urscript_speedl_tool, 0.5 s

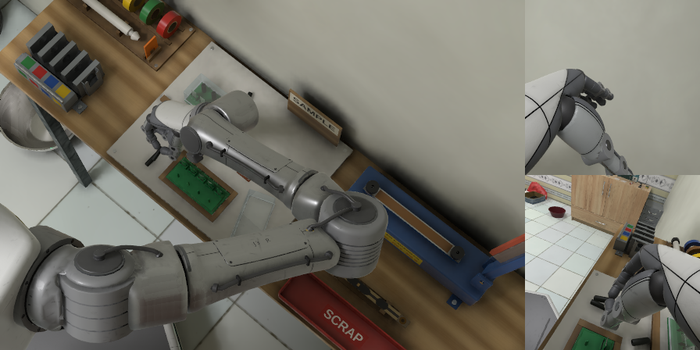R -181 1603 587, -23 94 -24, -78 -3 62, 0, tips 18 42 123, 19 60 124, 7 48 73, -11 44 65. L -309 966 660, 96 28 -7, -17 33 -93, 104, tips 9 10 133, 25 -112 135, 7 -113 135, -11 -113 131. Camera 1665, 1 95 32, 100 -1 0

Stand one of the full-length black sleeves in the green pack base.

speedl(in_tool([0.023, -0.113, -0.024, -0.05, -1.16, -0.24]), a=5) # right
rq_move(254) # right
set_thumb([0.000, 0.004, -0.002]) # right
set_index([0.001, -0.004, -0.001]) # right
set_middle([0.000, 0.000, -0.005]) # right
set_ring([0.000, 0.002, -0.004]) # right
speedl(in_tool([0.000, 0.000, 0.001, 0.00, 0.00, 0.00]), a=5) # left
rq_move(0) # left
set_thumb([0.000, 0.000, 0.000]) # left
set_index([0.000, 0.000, 0.000]) # left
set_middle([0.000, 0.000, 0.000]) # left
set_ring([0.000, 0.000, 0.000]) # left
